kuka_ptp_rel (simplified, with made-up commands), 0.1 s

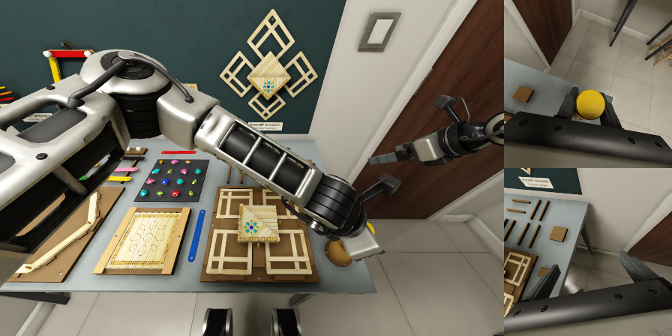R joints 105 87 -111 107 -86 46 -8, 478 -384 157, 56 27 -78, 43 -90 0, 108. L joints 97 -11 -110 104 -121 37 52, 269 -237 109, 8 -63 -77, -99 -13 0, 36. Torso joints 395. Base. Head 0 46. Camera 121 0 469, 70 0 -72, 0 -100 0

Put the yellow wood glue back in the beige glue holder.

L: PTP_REL {A1 -0.29, A2 -0.05, A3 -0.17, A4 -0.11, A5 -0.36, A6 -0.02, A7 0.11}
L: GRIP(31.3)
